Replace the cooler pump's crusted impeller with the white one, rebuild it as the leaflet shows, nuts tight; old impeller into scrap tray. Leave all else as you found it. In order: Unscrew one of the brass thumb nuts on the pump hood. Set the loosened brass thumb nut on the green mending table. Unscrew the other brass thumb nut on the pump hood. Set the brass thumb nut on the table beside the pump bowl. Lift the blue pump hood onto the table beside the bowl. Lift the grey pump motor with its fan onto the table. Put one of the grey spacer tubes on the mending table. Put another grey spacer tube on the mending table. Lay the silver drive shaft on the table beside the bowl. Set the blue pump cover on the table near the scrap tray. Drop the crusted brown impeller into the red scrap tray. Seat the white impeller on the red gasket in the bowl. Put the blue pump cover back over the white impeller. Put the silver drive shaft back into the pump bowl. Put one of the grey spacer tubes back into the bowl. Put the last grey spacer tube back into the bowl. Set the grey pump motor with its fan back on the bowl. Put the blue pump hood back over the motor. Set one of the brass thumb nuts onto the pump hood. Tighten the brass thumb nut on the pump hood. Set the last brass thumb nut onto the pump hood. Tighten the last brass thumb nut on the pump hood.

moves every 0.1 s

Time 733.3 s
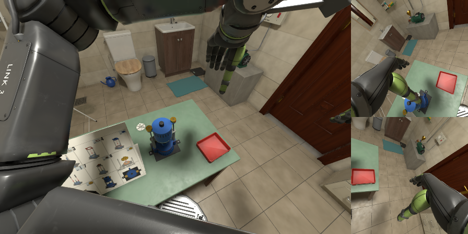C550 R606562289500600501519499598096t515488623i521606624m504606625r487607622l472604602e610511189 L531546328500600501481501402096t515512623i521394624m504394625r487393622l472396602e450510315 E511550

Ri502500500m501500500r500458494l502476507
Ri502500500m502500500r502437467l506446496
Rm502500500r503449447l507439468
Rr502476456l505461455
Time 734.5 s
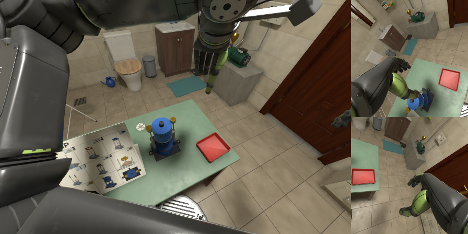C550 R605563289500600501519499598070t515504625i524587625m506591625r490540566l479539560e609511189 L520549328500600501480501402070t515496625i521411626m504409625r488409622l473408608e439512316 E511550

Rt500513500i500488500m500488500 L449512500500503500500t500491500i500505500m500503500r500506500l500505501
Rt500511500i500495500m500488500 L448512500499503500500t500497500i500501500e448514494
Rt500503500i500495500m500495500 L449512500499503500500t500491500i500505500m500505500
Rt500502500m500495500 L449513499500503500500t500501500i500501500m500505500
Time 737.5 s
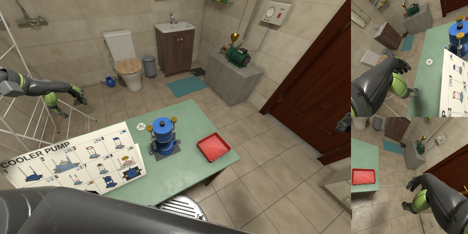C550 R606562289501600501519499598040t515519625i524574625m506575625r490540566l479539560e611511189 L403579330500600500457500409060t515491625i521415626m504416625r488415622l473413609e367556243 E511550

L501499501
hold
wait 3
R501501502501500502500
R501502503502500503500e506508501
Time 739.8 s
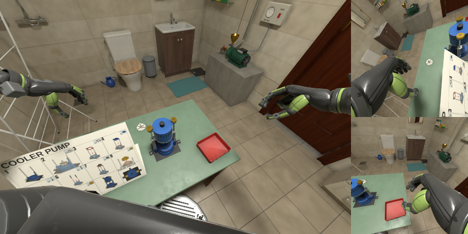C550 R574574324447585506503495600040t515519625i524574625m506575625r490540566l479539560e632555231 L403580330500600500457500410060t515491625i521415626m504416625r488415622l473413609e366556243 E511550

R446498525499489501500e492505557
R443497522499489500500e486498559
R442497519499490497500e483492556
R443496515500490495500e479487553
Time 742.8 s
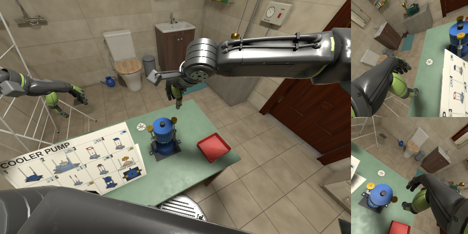C550 R498579338500600500459500591040t515519625i524574625m506575625r490540566l479539560e582521294 L404580330500600500457500409060t515491625i521415626m504416625r488415622l473413609e367556243 E511550

R501530499
R500539499501499500500
R501542499
R501538499e497519507
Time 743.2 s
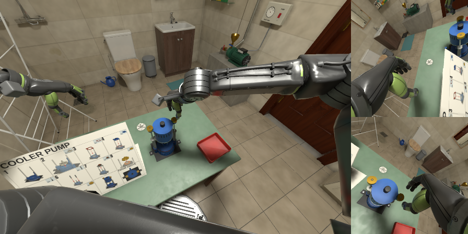C550 R498596338500600500458500591040t515519625i524574625m506575625r490540566l479539560e582529297 L404580330500600500457500409060t515491625i521415626m504416625r488415622l473413609e367556242 E511550

R501529499
R501520498
R501510498
hold
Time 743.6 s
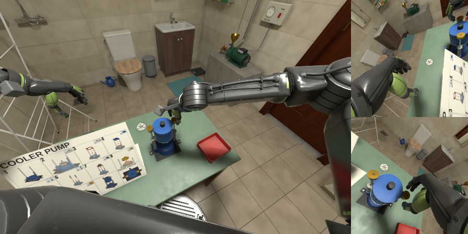C550 R498603338500600500458500591040t515519625i524574625m506575625r490540566l479539560e581534299 L404580330500600500457500409060t515491625i521415626m504416625r488415622l473413609e367556243 E511550

R501499499
hold
R502500501t500503500i500497500m500497500
R508502510500501500500t500505499i500498500m500499500r500500499l500500499
R514504516t500502500i500498500m500497500r500500499
R517503500t500506499i500498500
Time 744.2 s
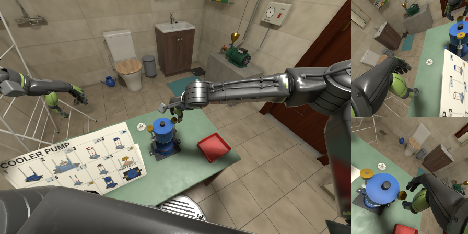C550 R500605342500600500458500591034t515523624i524572625m506573625r490540566l478539559e583536298 L404580330500600500457500409060t515491625i521415626m504416625r488415622l473413609e367556243 E511550

R513500478t500499500i500501500m500501500r500500501
R489498470i500500501m500500501r500500501l501500501e493495502
R465498476i500501500e471495511
R460499495499499501500i501494499m500499500
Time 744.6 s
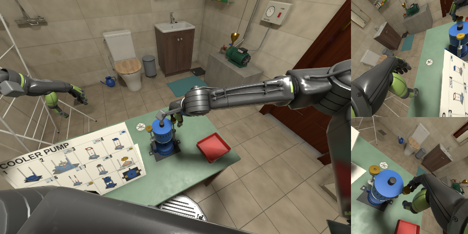C550 R497605334500600501459499591040t515523624i523578626m505576626r490540566l479539560e579534298 L403579330500600500457500410060t515491625i521415626m504416625r488415622l473413609e366556242 E511550

R475500514i500491499m501495499
R510499525i500498500m501496499
R538499521
R541499500i500501500e531497488
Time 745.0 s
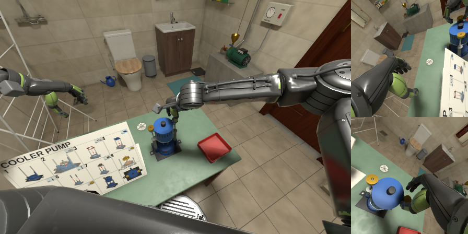C550 R499605341500600500458500591039t521516625i524570625m506571625r490540566l479539560e582536299 L404580330500600500458500409060t515491625i521415626m504416625r488415622l473413609e368556243 E511550

R525499481t494507500
R489499472t498502500
R463499477t500501500
R458499494
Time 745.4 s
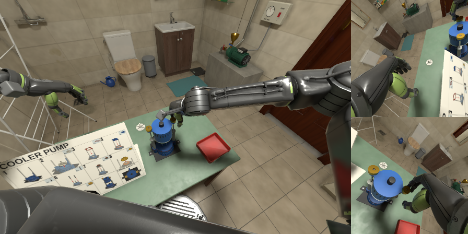C550 R497605334500600501460499592039t515522624i523578626m506575626r490540566l479539560e579536298 L403580330500600500457499410060t515491625i521415626m504416625r488415622l473413609e366556242 E511550

R474500513i501491499e476501508
R510498524i500498500
R539498521
R542499501i500501500
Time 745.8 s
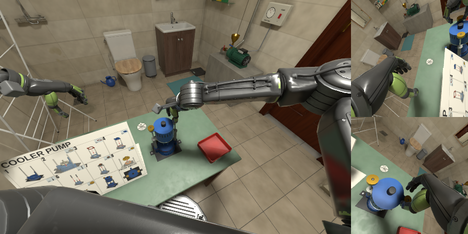C550 R499605341500600500458500591039t521517625i524571625m507571625r490540566l479539560e582536299 L404580330500600500458500409060t515491625i521415626m504416625r488415622l473413609e368556243 E511550

R526499482t493506499
R490499472t498502500
R463499477e468496512
R457499494
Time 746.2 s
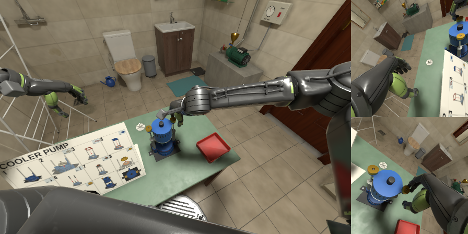C550 R497605334500600501460499592039t515523624i523578626m506574626r490540566l479539560e580535298 L403580330500600500457499410060t515491625i521415626m504416625r488415622l473413609e366556242 E511550

R474499512i501491499
R510499524i500498500
R538499521
R541499501i500501500
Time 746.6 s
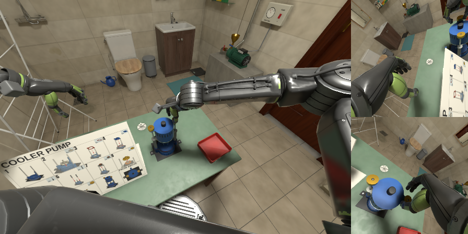C550 R499605341500600500458500591039t520517625i524571625m507571625r490540566l479539560e582536300 L404580330500600500458500409060t515491625i521415626m504416625r488415622l473413609e368556243 E511550

R525499482e519495491
R490500472
R466499476
R472499492
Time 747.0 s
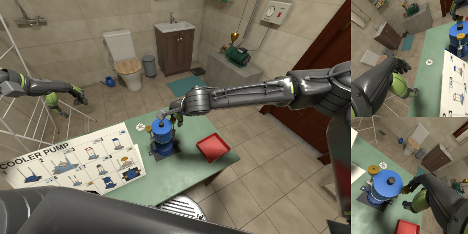C550 R497605334500600501460499592039t515522625i523579626m506575626r490540566l479539560e580535298 L403580330500600499457499410060t515491625i521415626m504416625r488415622l473413609e366556242 E511550

R495500508i500491499
R508499512i500498500m500494499
hold
Rm499500500
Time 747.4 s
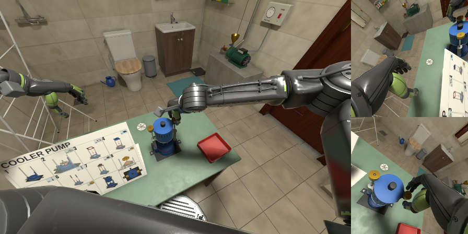C550 R498605338500600500459500591033t515523625i524571625m506571625r490540566l479539560e582536299 L404580330500600500457500409060t515491625i521415626m504416625r488415622l473413609e367556243 E511550

Rm500501500
hold
hold
hold
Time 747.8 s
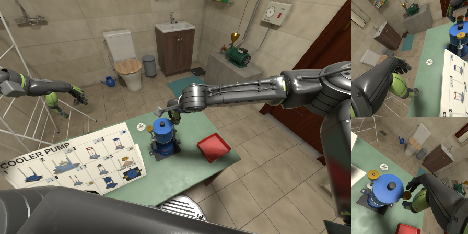C550 R497605338500600500459500591033t515523625i524571625m506571625r490540566l479539560e581537299 L404580330500600500457500409060t515491625i521415626m504416625r488415622l473413609e367556242 E511550

R500498499
hold
R500499499
hold
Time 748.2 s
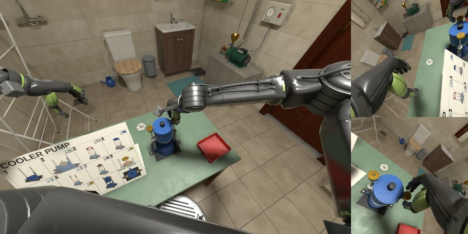C550 R497605338500600500459500591033t515523625i524571625m506571625r490540566l479539560e581537299 L404580330500600500457500410060t515491625i521415626m504416625r488415622l473413609e367556242 E511550

hold
R508499510e502499499
R516499517e507498497
R519499501
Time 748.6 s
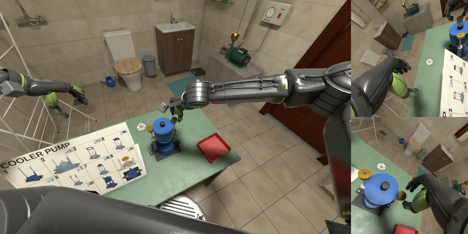C550 R501605342500600500459500591034t515522625i524571625m506571625r490540566l479539560e582536299 L404580330500600500457500410060t515491625i521415626m504416625r488415622l473413609e367556242 E511550

R514499478
R489498470
R465498476
R460500495
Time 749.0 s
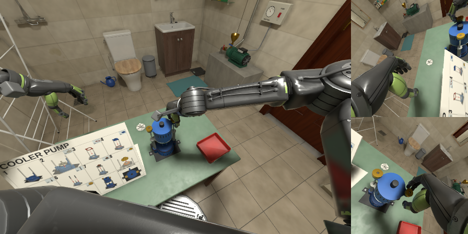C550 R494605333499600500459499591038t515522625i524573626m506577626r490540566l479539560e580536299 L403580330500600500457500410060t515491625i521415626m504416625r488415622l473413609e366556242 E511550

R475500514i500493499e476501508
R510499526i500499500m500497499
R538499521m500499500
R541499500
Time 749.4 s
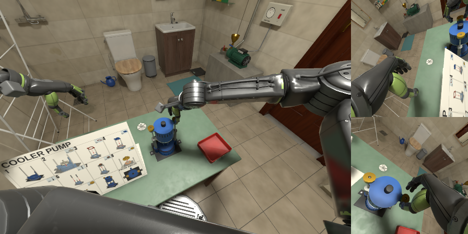C550 R501605342500600500459500591038t518518625i524571625m506571625r490540566l479539560e582537300 L404580330500600500458500409060t515491625i521415626m504416625r488415622l473413609e368556243 E511550

R526499482t493506499
R490499472t498502499e493495502
R463499477e468496512
R458499494t500499500
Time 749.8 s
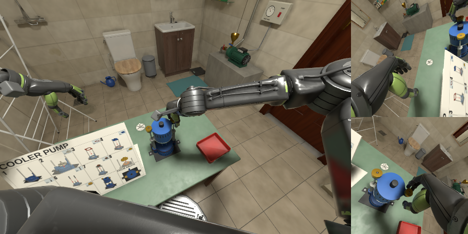C550 R494605333499600500459499591038t515522624i524574626m506577627r490540566l479539560e579535298 L403580330500600499457499410060t515491625i521415626m504416625r488415622l473413609e366556242 E511550

R475500513t501500500i500493499
R511498525i500498499
R538499521i500499500
R540499500t498501500i500501500e531498488
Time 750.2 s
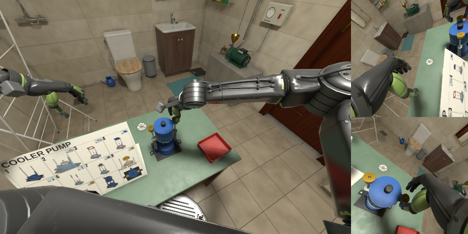C550 R501605342500600500459500591037t519518625i524570625m506571626r490540566l479539560e582537300 L404580330500600500458500409060t515491625i521415626m504416625r488415622l473413609e368556243 E511550

R526500482e519496491
R490500472t498502500e493496502
R463499477
R458499494i501495500
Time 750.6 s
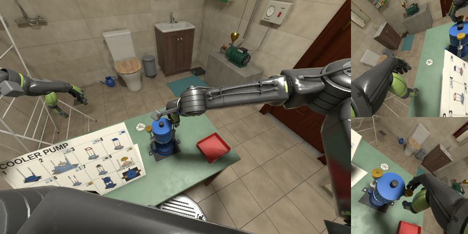C550 R494604333499600500459499591038t515522624i524574625m506576626r490540566l479539560e580535298 L403580330500600499457499410060t515491625i521415626m504416625r488415622l473413609e366556242 E511550

R475499513i500493500
R511498525i500498500
R539499521e527500491
R541500501i500501500
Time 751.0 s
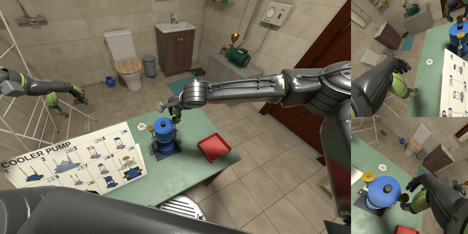C550 R501604342500600500459500591037t517519625i524570625m506571626r490540566l479539560e582537300 L404580330500600500458500409060t515491625i521415626m504416625r488415622l473413609e368556243 E511550

R524499481t495507499
R489500471t499502500
R463498476
R459499494i501494499e464499513
